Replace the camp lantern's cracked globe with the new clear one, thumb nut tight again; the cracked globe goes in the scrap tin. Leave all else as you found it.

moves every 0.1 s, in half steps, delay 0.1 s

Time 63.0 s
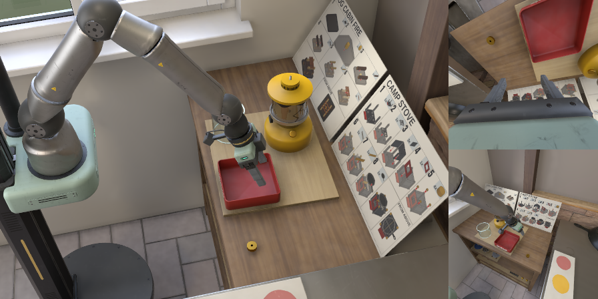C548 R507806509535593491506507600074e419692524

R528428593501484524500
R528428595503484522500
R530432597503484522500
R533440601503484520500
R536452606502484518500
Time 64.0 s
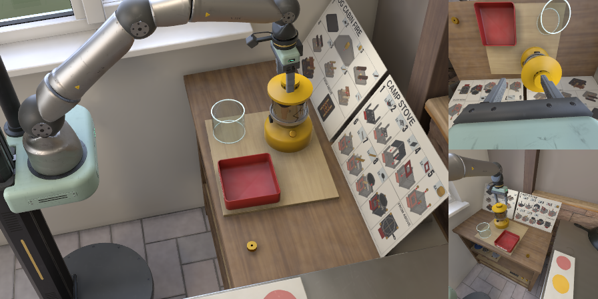C548 R526779568502600500475501597074e438712547

R522522564501494504500
R515526536502496502500
R508524515
R502518504
hold
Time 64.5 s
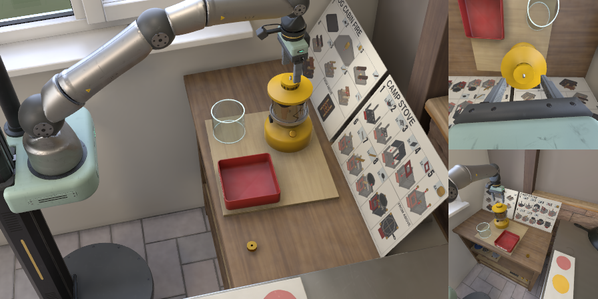C548 R530784578500600500471500596074e443722552

hold
hold
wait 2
R500512500
R500524500
R500534500
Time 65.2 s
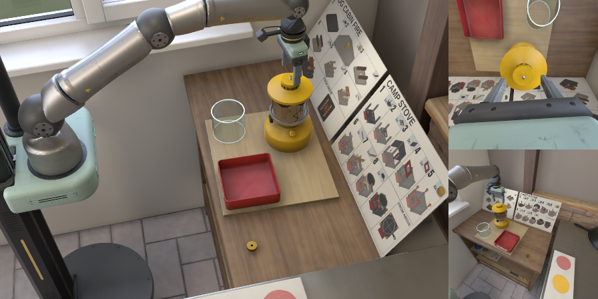C548 R530787578500600500471500596074e443722552

R500538500
R500532500
R500520500
R500510500
hold
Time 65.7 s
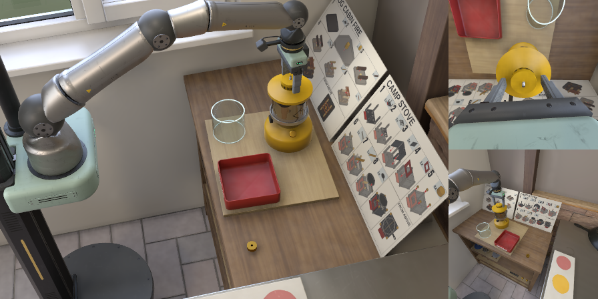C548 R530794578500600500471500596074e444723552

R500500500
R500500500500500500473
R500500500
hold
hold
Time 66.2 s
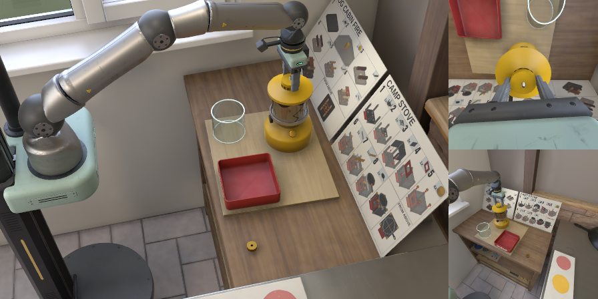C548 R530794578500600500471500596053e444723552

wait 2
R500486500500500500490
R500470500
R500448500
R499434496
R502438482
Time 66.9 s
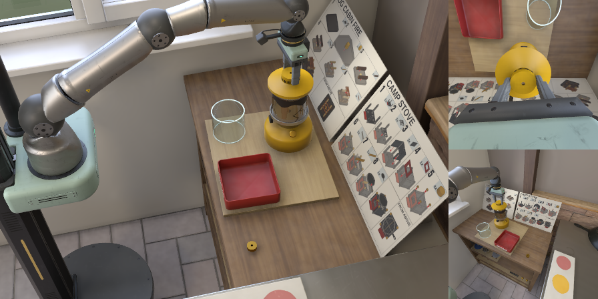C548 R530784578500600500471500596053e443721551

R507452463
R512474436
R515492415
R518502401
R519510399
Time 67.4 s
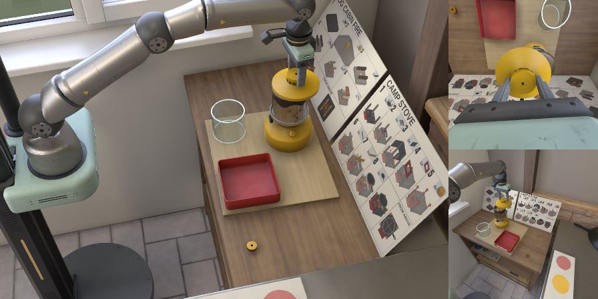C548 R533778562500600500471500596053e444720545

R517532409
R514556422
R512578438
R508590455
R505598473
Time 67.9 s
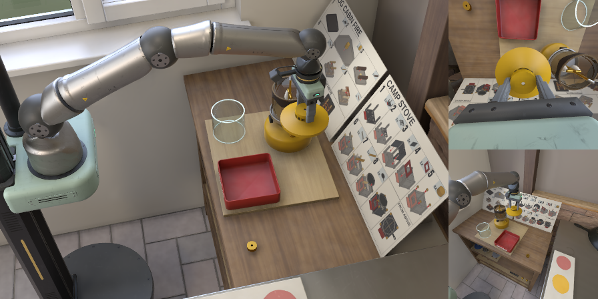C548 R537792540500600500471499596053e447723534

R504602483
R503604492
R500604498
R498600500
R500596500
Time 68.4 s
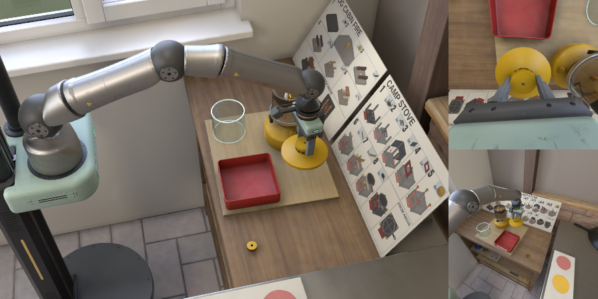C548 R537820537500600500471500596053e451732532

R500584500
R500568500
R500550502
R500536502
R500524500
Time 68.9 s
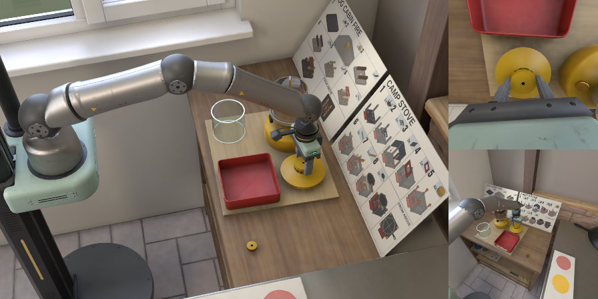C548 R537840537500600500471500596053e455742533

R500516500
R500508500
hold
hold
R500500500500500500519
hold
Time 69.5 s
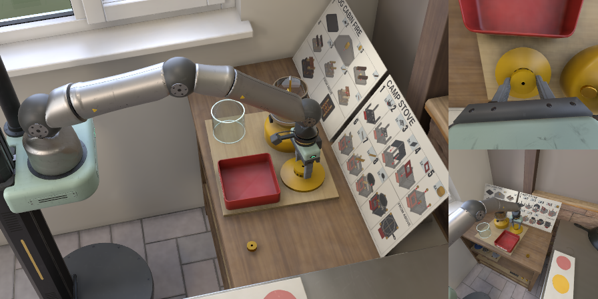C548 R537843537500600500471500596053e456745533

hold
hold
R500492500
R500476500
R500444500
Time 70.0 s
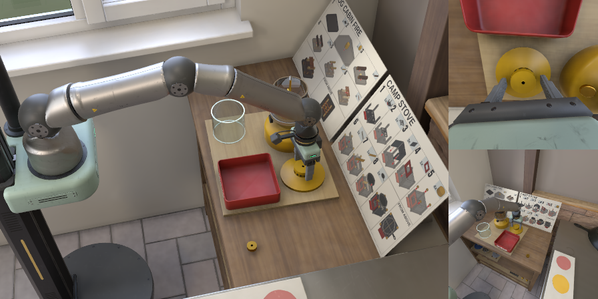C548 R537842537500600500471500596072e456744533

R500410502
R499386506500500498500
R498376512501500496500
R498372514501500496500
R498370516501500496500
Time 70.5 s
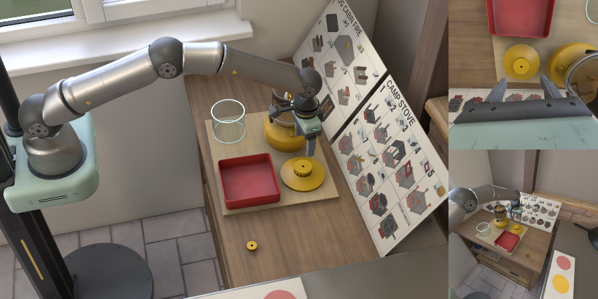C548 R537814539503600501471500596072e450730533

R497374525501500496538
R495380539501500494500
R490400564501500496500
R484430593501500496500
R480462609501500496500
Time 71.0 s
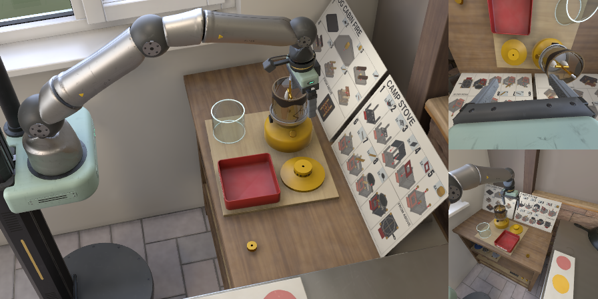C548 R535783551508600502471500596110e442716537

R478486612
R482504597502500498500
R487520574
R492524545
R497526521
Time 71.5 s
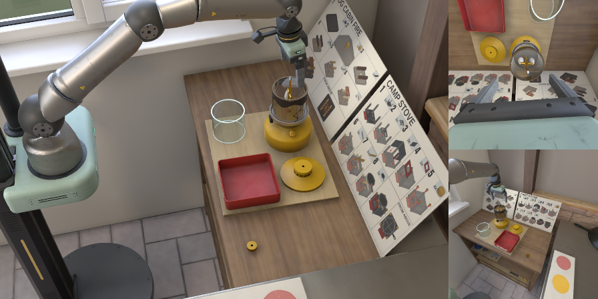C548 R530783577510599503471500596110e438714550

R499520506
hold
hold
hold
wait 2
R500514500
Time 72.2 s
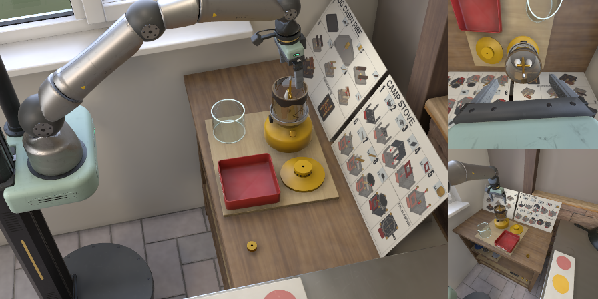C548 R530785578510599503471500596110e439714550

R498530500
R498544500
R498548500
R500546500
R500540500
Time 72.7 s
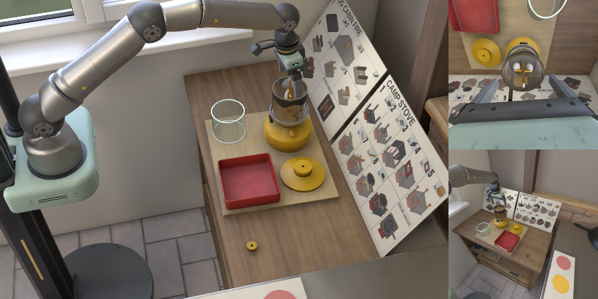C548 R530796578510599503471500596110e440716550

R500536500
R500534500
R500530500
R500522500
R500512500
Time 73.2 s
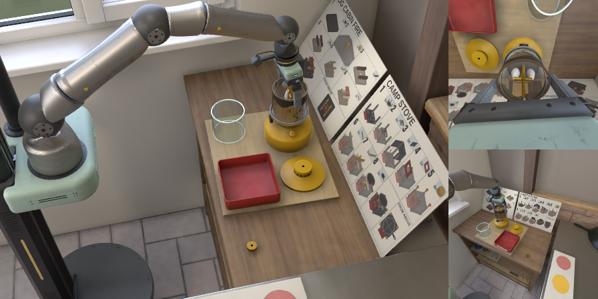C548 R530804578510599503471500596110e441718551

hold
hold
R500498500500500498497
hold
R500500500500500500497
hold
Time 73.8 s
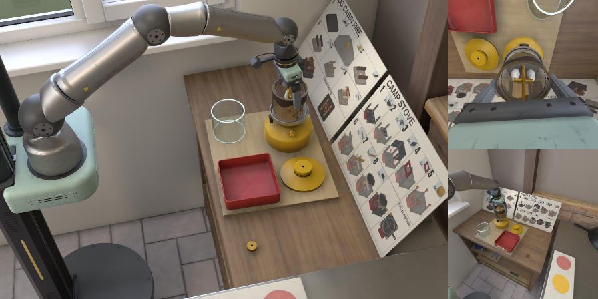C548 R530805578511599503471500596107e441718551

R500500500500500500497
hold
R500498500500500500497
hold
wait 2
R500486500
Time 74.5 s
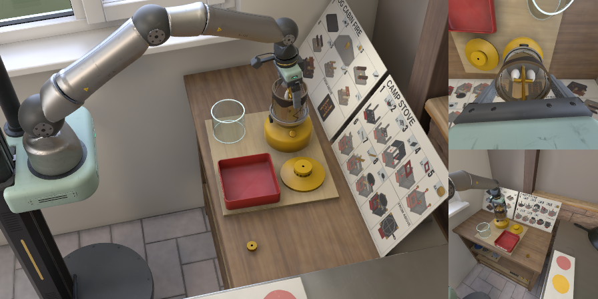C548 R530805578510599503471500596103e441719551

R500468500
R500440500
R500418500
R500406500
R498404498
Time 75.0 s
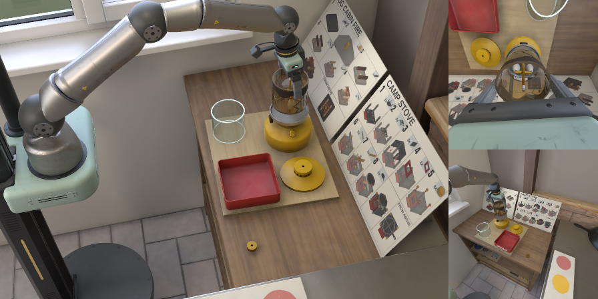C548 R530791578510599503471500596103e438714550

R498404496
R495410491
R483432474
R468456454
R453478433
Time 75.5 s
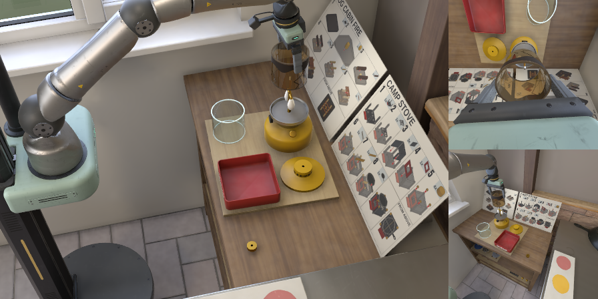C548 R527768574510599503471500596103e432706546

R443500418
R441522413
R443540418
R450560428
R455572435
